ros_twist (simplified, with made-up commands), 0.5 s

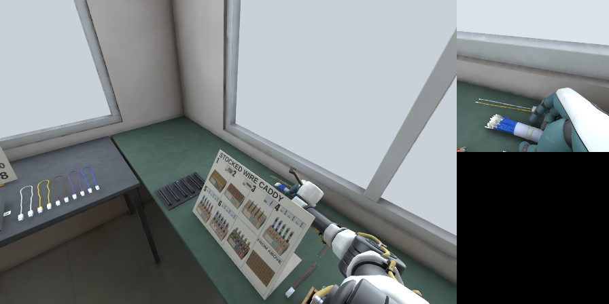R 401 -743 802, 59 0 -81, 0 -100 0, 19, tips 15 23 124, 15 70 125, 6 43 74, -10 40 66, -22 39 60. Base. Head -40 32. Camera 77 -65 1470, 63 -55 -55, -64 -76 2

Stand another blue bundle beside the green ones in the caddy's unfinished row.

twist: {linear: {x: 0.003, y: 0.001, z: -0.006}, angular: {x: 0.00, y: 0.00, z: 0.00}}
gripper: {position: 0.015}
thumb: {thumb_x: 0.000, thumb_y: 0.010, thumb_z: 0.000}
index: {index_x: 0.000, index_y: -0.008, index_z: 0.000}
middle: {middle_x: 0.000, middle_y: 0.000, middle_z: 0.000}
ring: {ring_x: 0.000, ring_y: 0.000, ring_z: 0.000}
little: {little_x: 0.000, little_y: 0.000, little_z: 0.000}
cmd_vel: {linear: {x: 0.000, y: 0.000}, angular: {z: 0.000}}
head: {pan: 0.00, tilt: 0.00}
